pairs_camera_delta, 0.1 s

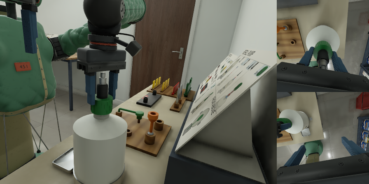R -226 -71 261, -10 94 31, -36 26 -90, 110. L -94 13 430, -9 95 31, -67 17 -72, 54. Camera 394, 10 -95 -31

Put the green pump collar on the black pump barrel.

R: position x=+0 y=+0 z=+0 rotation rx=-0.1 ry=+0.0 rz=+0.0 | L: position x=+0 y=+3 z=+1 rotation rx=-2.7 ry=+27.0 rz=+8.9 grip=-5
